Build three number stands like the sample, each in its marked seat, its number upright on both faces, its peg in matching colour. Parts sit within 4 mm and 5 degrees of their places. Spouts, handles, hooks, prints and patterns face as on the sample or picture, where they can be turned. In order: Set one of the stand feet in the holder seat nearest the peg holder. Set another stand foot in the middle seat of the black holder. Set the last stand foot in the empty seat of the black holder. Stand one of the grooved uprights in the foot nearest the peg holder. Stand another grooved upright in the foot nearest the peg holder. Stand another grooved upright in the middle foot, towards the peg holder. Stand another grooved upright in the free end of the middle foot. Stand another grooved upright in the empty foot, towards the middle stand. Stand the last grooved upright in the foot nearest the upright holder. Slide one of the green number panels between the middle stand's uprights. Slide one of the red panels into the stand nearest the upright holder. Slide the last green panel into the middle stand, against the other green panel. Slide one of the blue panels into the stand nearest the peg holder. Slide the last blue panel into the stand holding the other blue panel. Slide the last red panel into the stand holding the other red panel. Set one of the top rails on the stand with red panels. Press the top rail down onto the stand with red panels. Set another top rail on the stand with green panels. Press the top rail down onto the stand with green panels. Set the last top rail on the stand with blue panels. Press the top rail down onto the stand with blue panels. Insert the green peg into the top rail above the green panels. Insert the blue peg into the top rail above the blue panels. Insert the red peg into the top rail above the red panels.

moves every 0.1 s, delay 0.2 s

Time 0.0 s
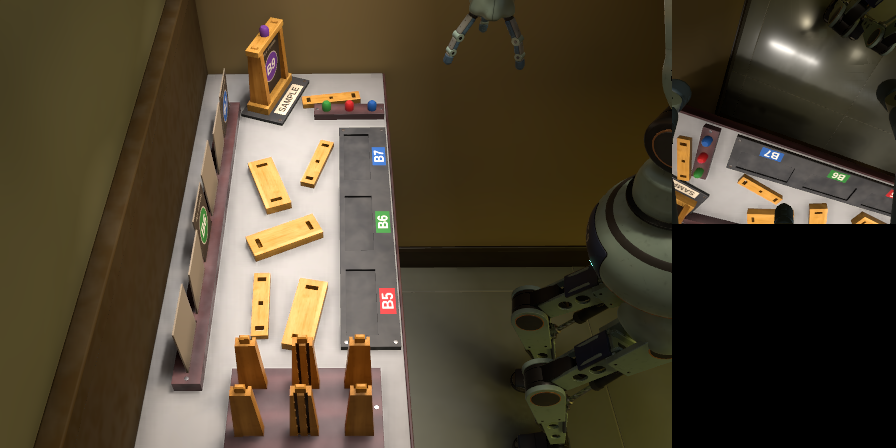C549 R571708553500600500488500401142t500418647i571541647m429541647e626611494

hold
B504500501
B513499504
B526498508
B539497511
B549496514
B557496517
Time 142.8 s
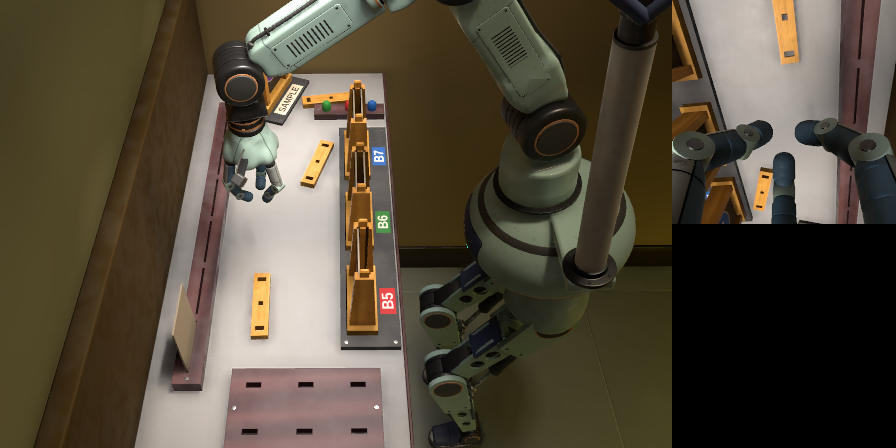C549 R460720460503600500420502560020t500481646i516509647m485509646e538621481

R467501446500512501500
R467501447500512502500
R466502447500513502500
R469507451500512501500
R473515457499510501500
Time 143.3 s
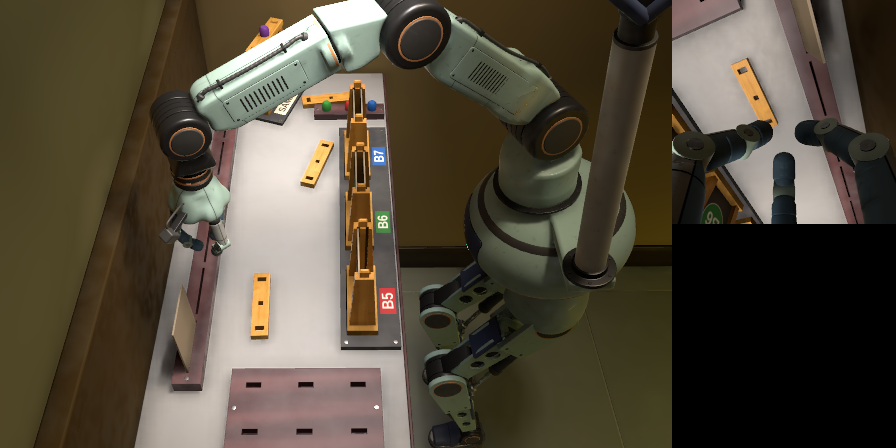C549 R442720430501600500437500578020t500481646i516509647m485509646e522637466

R480526469499507501500
R488533481500504501500
R494533492500502501500
R498528497
R500520500
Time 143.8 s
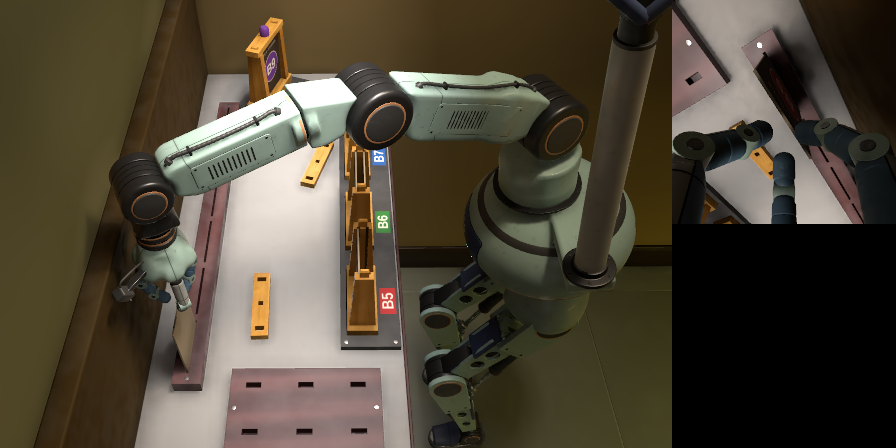C549 R432732413501600501448500586020t500481646i516509647m485509646e510664453

R500511500
hold
hold
hold
R501500501
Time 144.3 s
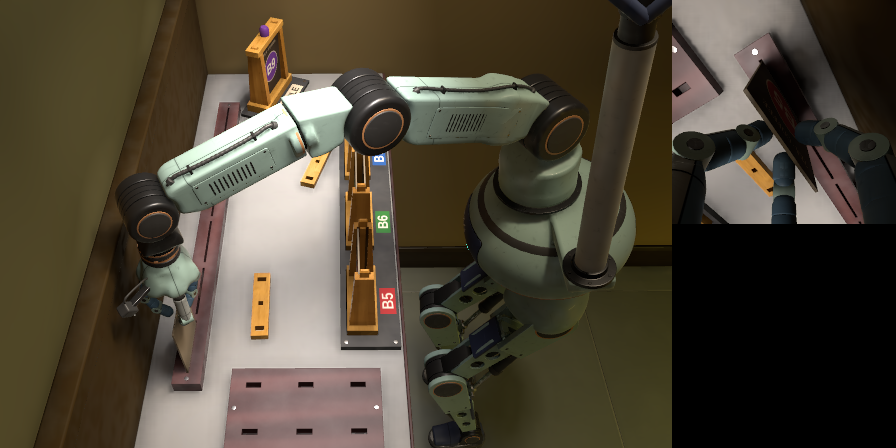C549 R432739413500600500449500586020t500481646i516509647m485509646e509666452

R502499501500501500500
R502499501
hold
hold
hold
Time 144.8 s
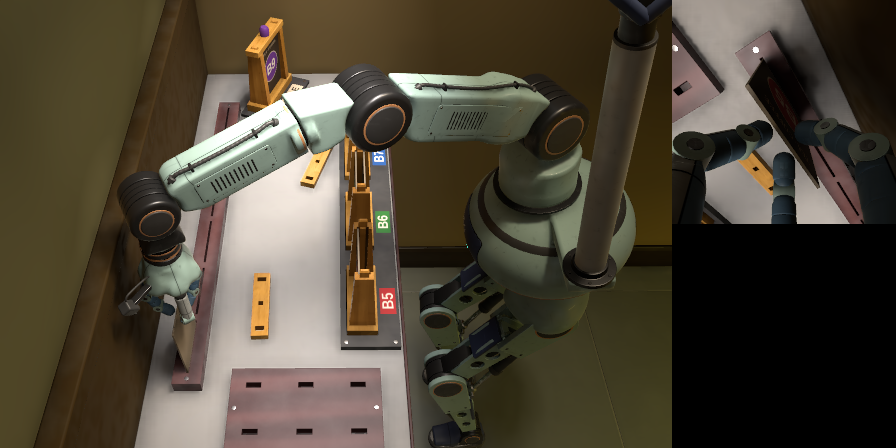C549 R432739413500600500449500586020t500481646i516509647m485509646e509665452

Rt500505500i496497500m504498500
hold
Rt500505500i495497500m504498500
Rt500505500i495498500m504498500
Rt500505500i495498500m504498500
Rt500505500i495497500m504497500
Rt500505500i499500499m504497500
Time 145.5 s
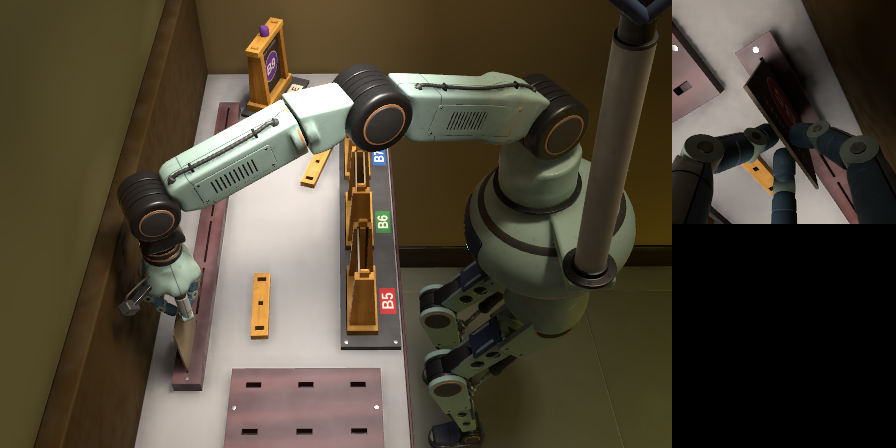C549 R432739413500600500449500586009t500488647i511506647m489507646e509664452

Rt500506500m499500500
Rt500503498i494496497m503499498
Rt500505496i489493494m507496495
Ri489493495m507496496
R500499500
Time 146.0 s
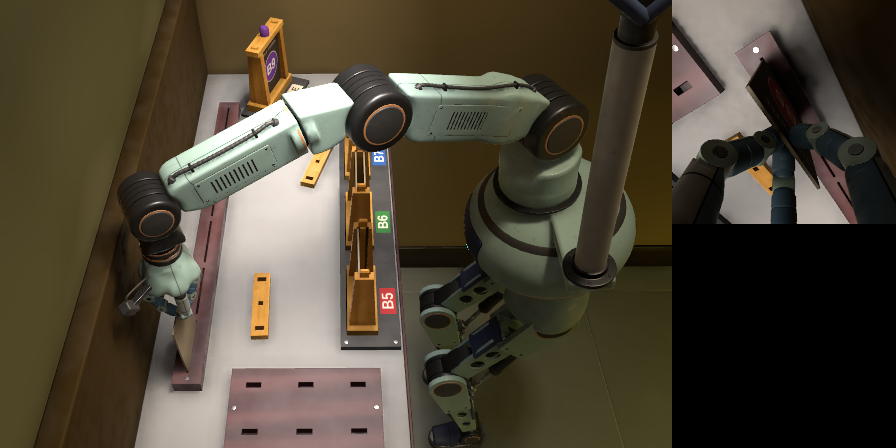C549 R432739413500600500449500586003t500493647i510507647m492505647e509664452

hold
R500498500
R500496500
R500492500
R501482500500499500500
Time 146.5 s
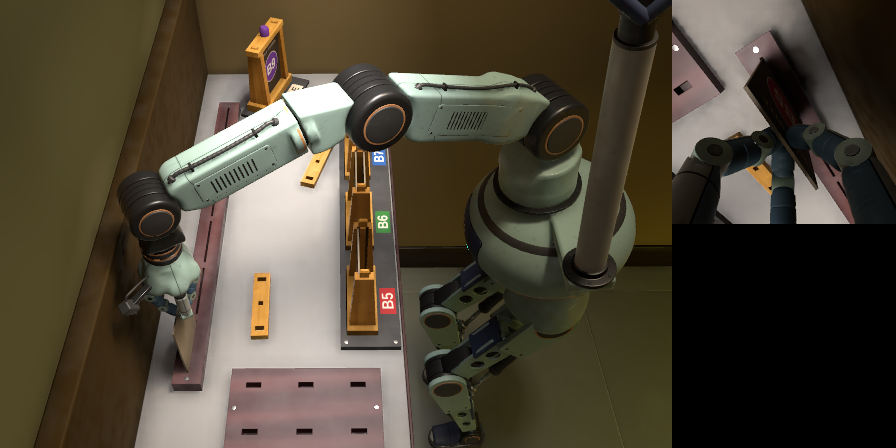C549 R432739413500600500449500586001t500492646i509505647m493503645e509664452

R503469501500497500500
R508459503500491500500
R516455505500482499500
R524451508500472499500
R531450511500463499500
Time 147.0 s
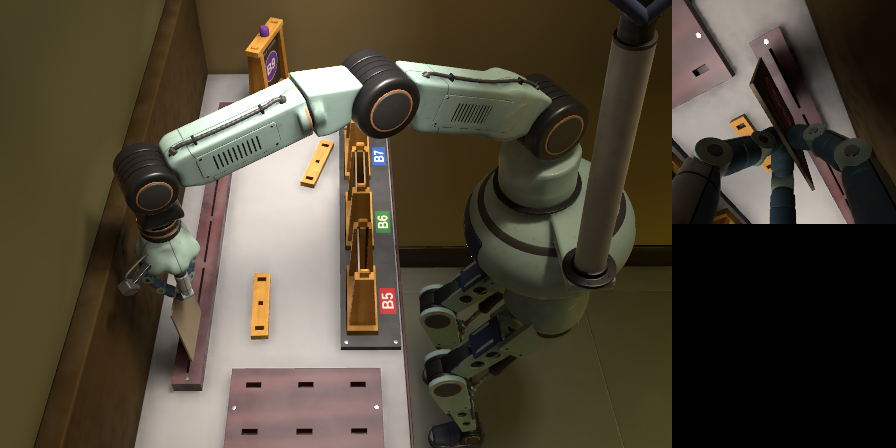C549 R435724414500600500441500581001t500492646i509505647m493503645e512659453

R536451513499458499500
R537453513499456498500t500505498i491493495m506499498
R537459513500456498500
R538469513500455498500
R538481514499455498500
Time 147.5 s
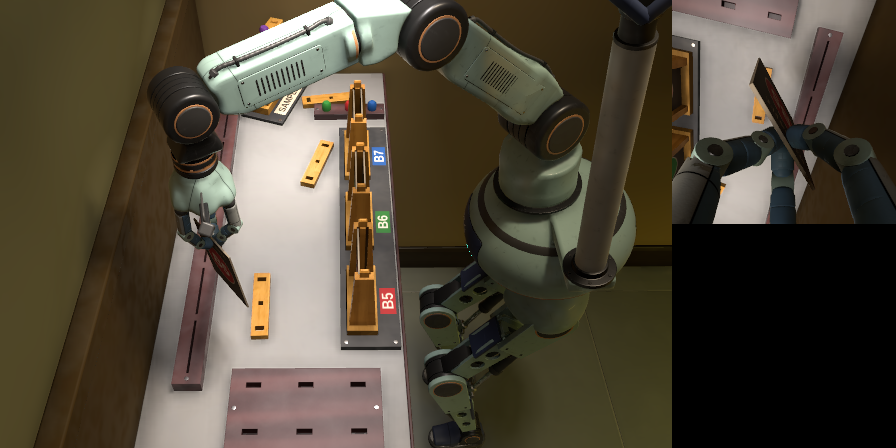C549 R452698420501600499402501521001t500492646i509505648m493503646e526635461

R537491514499455498500
R537498513499455499500
R536500512499456499500
R536500513499456499500
R536500513499456498500
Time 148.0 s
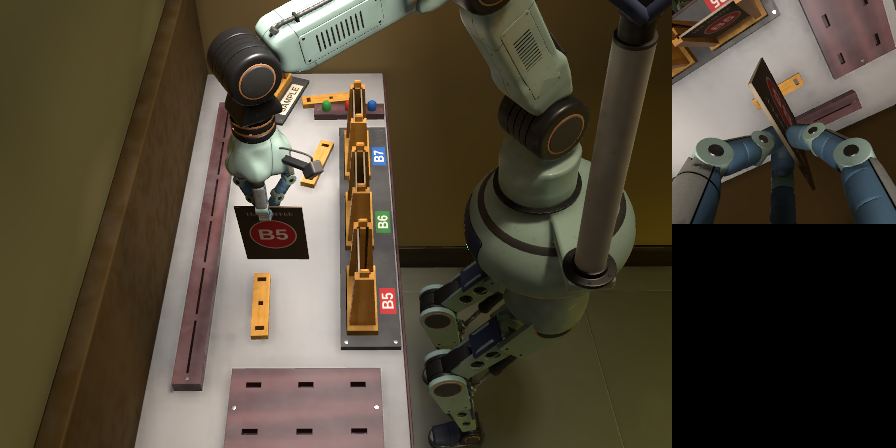C549 R473691427502600499419502441001t500492647i509505648m493503646e544619471

R537500513498456498500i490492494
R536500512498456499500
R537499513498456499500
R536499513498457498500
R532500512498461498500
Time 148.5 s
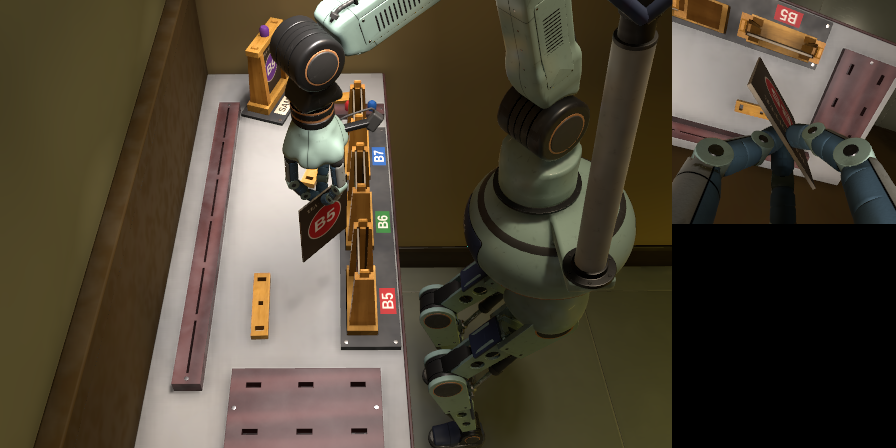C549 R493691434504600499489500401001t500492647i509505648m493503646e560611480

R528502510499465499500
R520504506499476499500
R511507504499486499500
R504507502500494500500
R501505500
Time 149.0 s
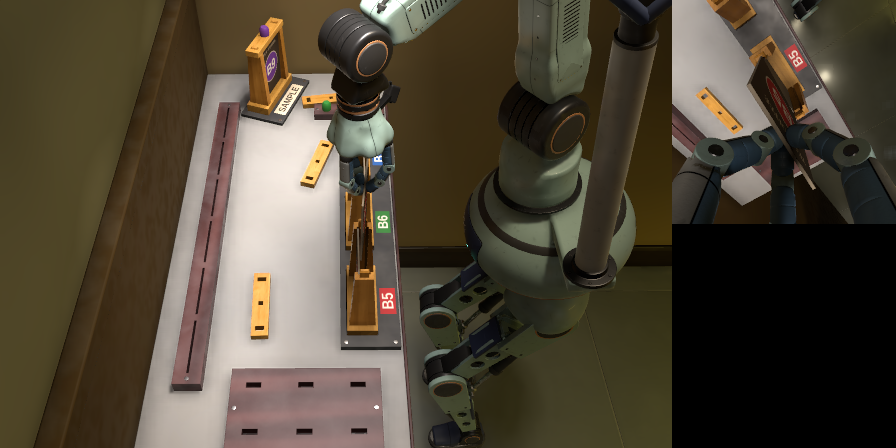C549 R507692439506600499548497412001t500492647i509505648m493503646e573607488

hold
hold
hold
R502499499499497499500
R504498497498495499500
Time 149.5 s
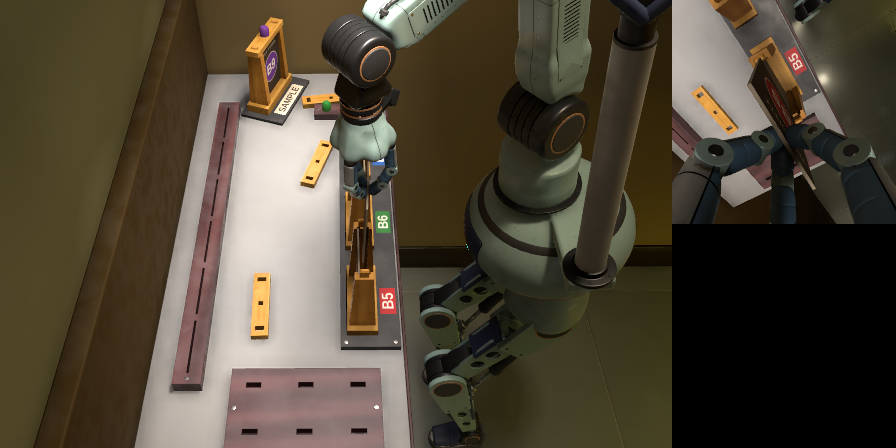C549 R508694439506600500550497414001t500492647i509505648m493503646e573607488

R503499497498496499500
R502501499
R500502500
hold
hold
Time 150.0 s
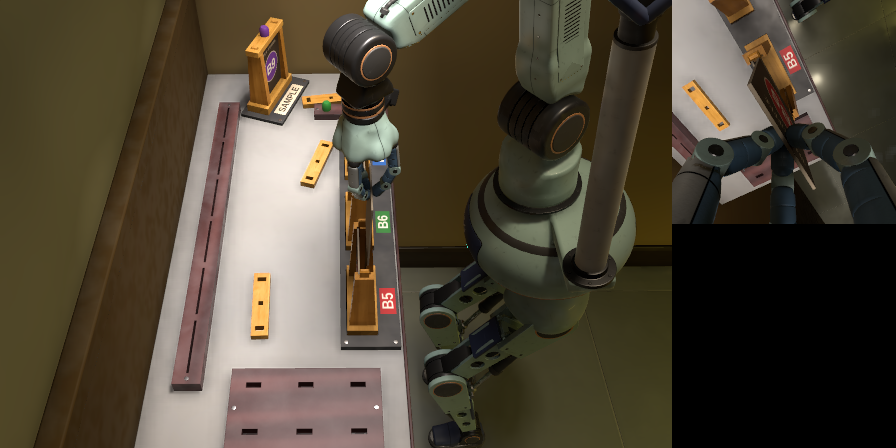C549 R509694439507600498555494417001t500492647i509505648m493503646e574607488

hold
hold
R500500500500500499500t500505498m505499498
hold
R500501500500500499500
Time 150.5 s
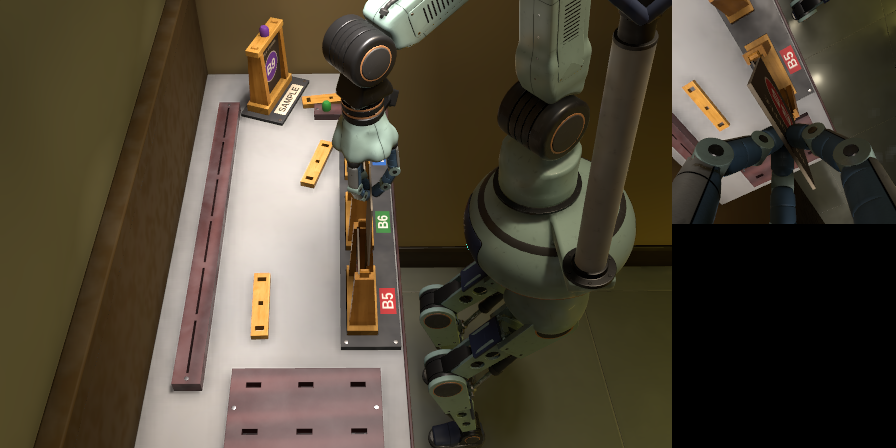C549 R509694439507600498555494417001t500492647i509505648m493503646e573607488

R500504500500500499500
R500507500
R500509500
R500509500
R500508500
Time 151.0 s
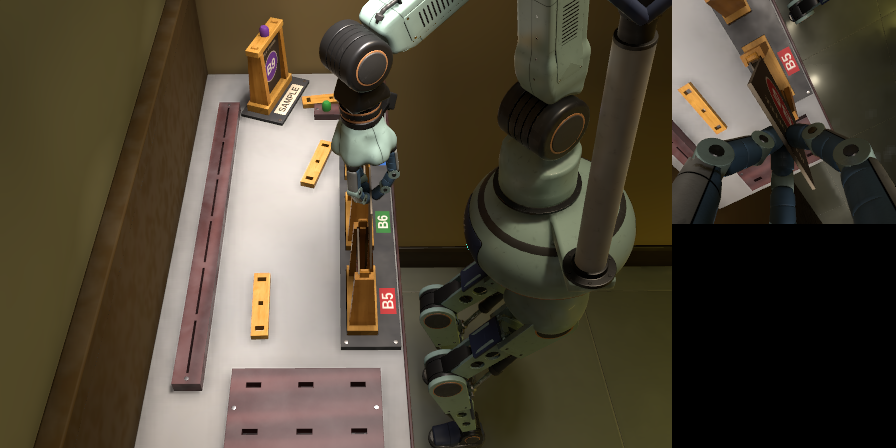C549 R509696438509600498555493417001t500492647i509505648m493503646e572607487

R500508500
hold
hold
hold
R500506500
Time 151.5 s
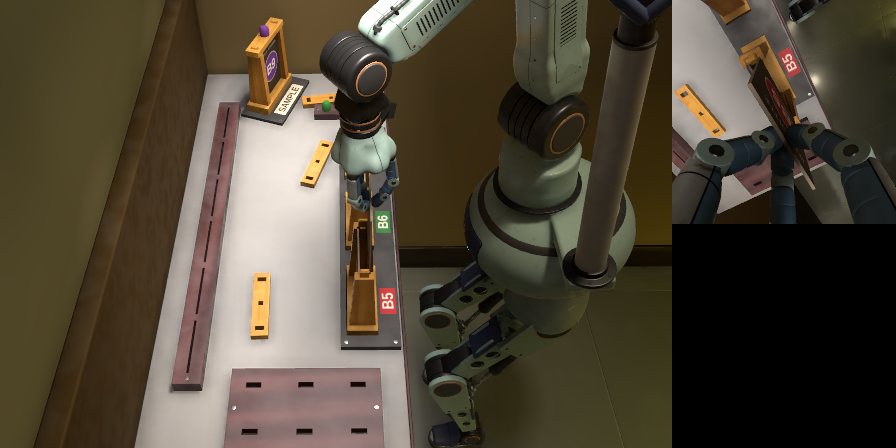C549 R509700439509600498555493417001t500492647i509505648m493503646e571608487

R500514500500500501500
R500524500
R500533500
R499539500
R500542500
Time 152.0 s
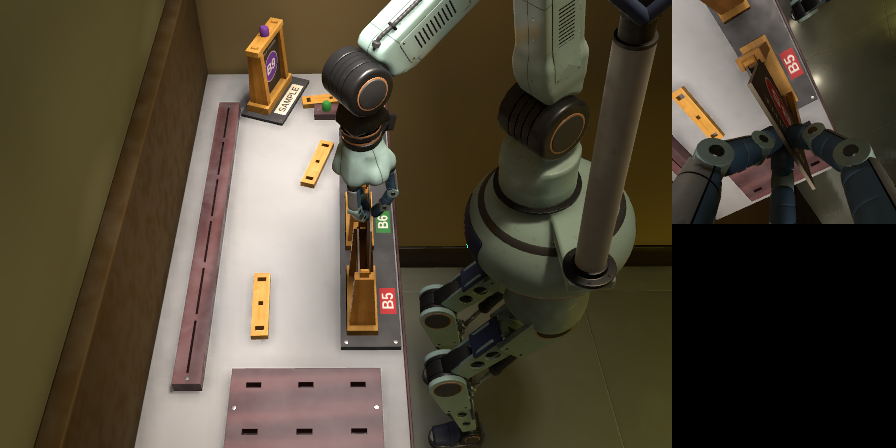C549 R509708439508600498555494417001t500492647i509505648m493503646e570608485

R500540500
R500534500
R500526500
R500516500
R501508500
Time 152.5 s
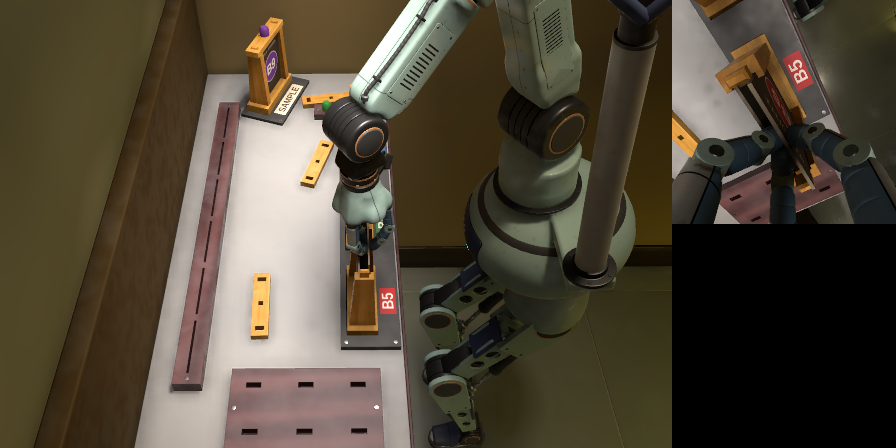C549 R509729438509600498555494417001t500492647i509505648m493503646e560611480

hold
R500500500
hold
Rt500503498i492494496m503500499
Rt500501500i497498499m501500500
R501499500t500499500i501500500m499501500
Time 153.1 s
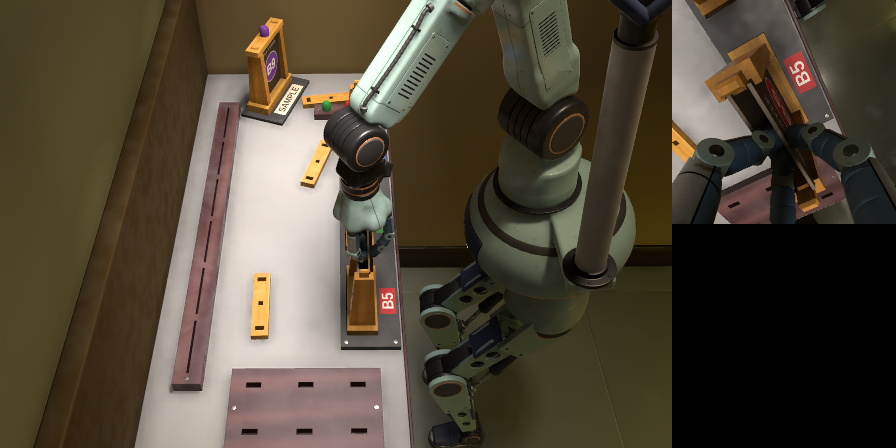C549 R509732438508600498555494417001t500492647i509505648m493503646e558612478

Rt500497500i503501500m497502500
R501497500t500495500i504502499m495503500
R501491500t500483499i513508498m485510500
R500486500t500473498i521513499m476515500
R497482500500503500500t500476498m481512500
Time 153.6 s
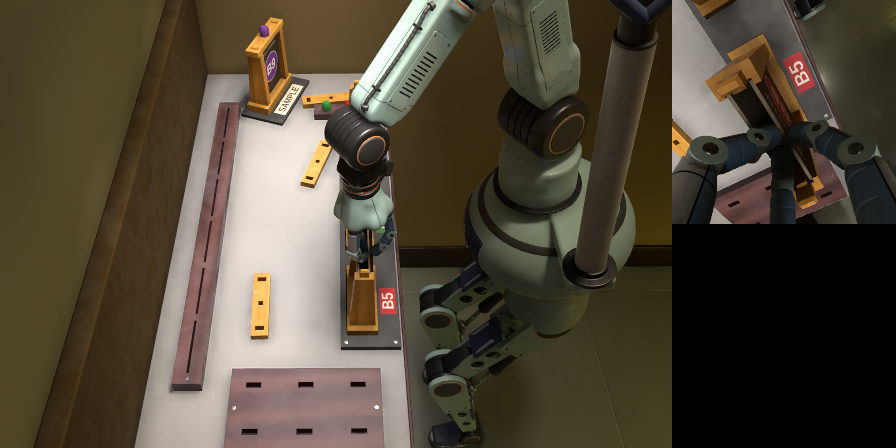C549 R510731438508600498555494417010t500487647i513506648m489505646e558611478

R494481500501508500500t500488500i510507500m489507500
R485487500502518500500t500498501
R475495500503529500500
R467500500503538501500
R463502499503543502500
